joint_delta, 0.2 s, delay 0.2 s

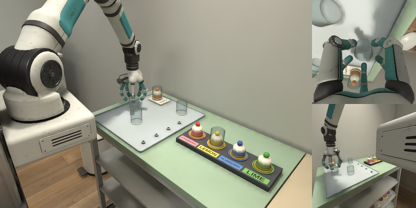R joints -33 45 96 0 39 -23, 534 310 74, 0 0 -100, 56 83 0, 66, tips 0 -41 146, 39 -12 146, 24 33 147, -24 33 146, -39 -13 146. Torso joints 725. Base. Camera -27 -618 581, 54 71 -45, 80 -60 0

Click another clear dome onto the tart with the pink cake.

R500521494500484500499t500500500i500500500m500500500r500500500l500500500 B500500500
